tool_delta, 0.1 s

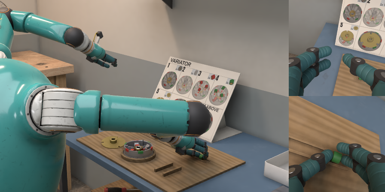R 203 641 1409, 65 60 46, 74 -40 -53, 8, tips 0 -15 146, 12 8 147, -12 13 146. L -135 381 1712, 51 56 65, 79 0 -62, 17, tips 0 18 146, 12 -16 147, -12 -17 147. Base. Camera 674, 0 29 96, 100 0 0

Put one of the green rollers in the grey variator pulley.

R500500500500500500496t500503499i500499500m500498500 L500500500t500499500i500500500m500500500 B500500500
